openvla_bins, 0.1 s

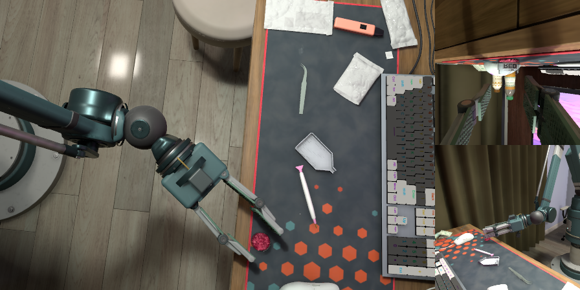R 77 179 830, 71 70 6, 69 -71 13, 61. Camera 914, 0 -19 -98

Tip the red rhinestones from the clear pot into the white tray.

128 129 133 121 135 127 94
